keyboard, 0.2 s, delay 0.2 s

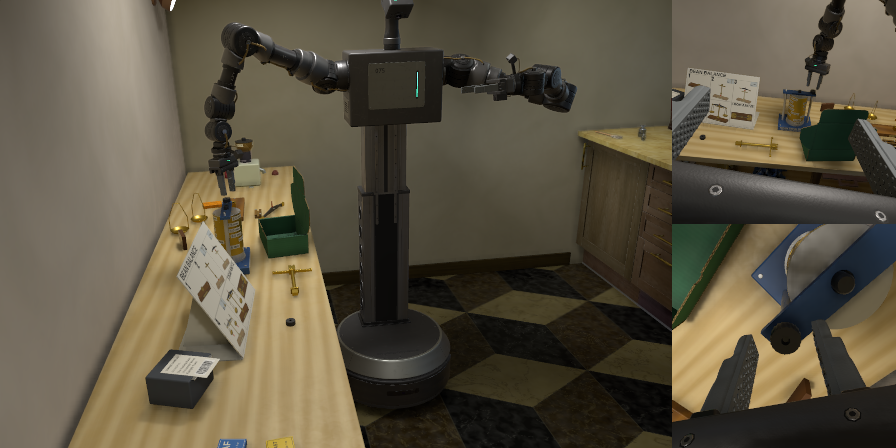R -399 577 1942, 7 100 -4, -40 -1 -92, 44. L 426 250 1883, -99 7 -14, -13 13 98, 110. Base. Camera 1637, -1 35 94, 100 3 0

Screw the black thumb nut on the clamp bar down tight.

R> a1 q2 j1
